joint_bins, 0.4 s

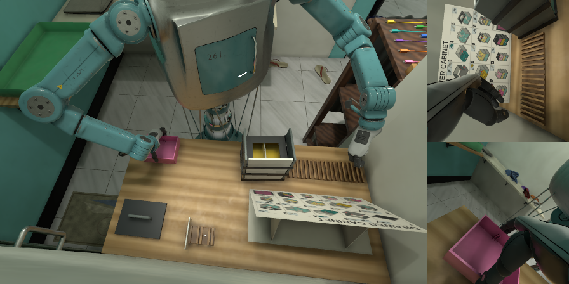R joints 33 73 -90 114 86 -58 -118, 115 -322 46, 1 0 -100, -87 49 0, 96, tips 15 -16 121, 21 109 123, 4 107 124. L joints 35 46 -41 93 47 -58 -41, 526 316 152, 30 41 -86, -48 84 24, 17, tips 15 -31 125, 21 -62 126, 4 -62 125. Torso joints 419. Base. Camera 631 -242 878, -46 15 -88, 40 91 -6

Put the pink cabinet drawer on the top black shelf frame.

130 134 130 138 128 124 132 251 128 127 128 128 128 128 128 128 128 128 128 128 128 128 128 128 45 128 128 128 128 128 128 128 128 128 128 128 128 128
